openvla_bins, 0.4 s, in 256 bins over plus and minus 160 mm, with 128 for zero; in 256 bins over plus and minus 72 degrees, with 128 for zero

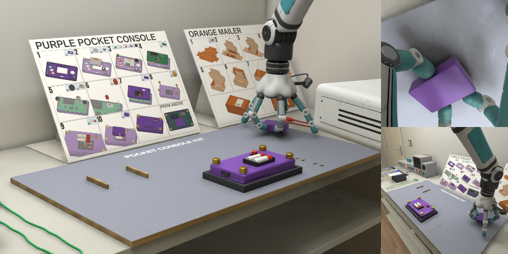R 221 4 1598, -2 97 25, -49 21 -85, 46, tips 0 -32 133, 100 -32 139, 18 25 133, -17 25 133, -100 -32 140. Base. Camera 424, 2 -97 -25

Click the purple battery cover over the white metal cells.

114 110 53 129 103 122 50 128 128 128 125 129 129 128 128 128 128 128 128 132 129 130 128 128 128
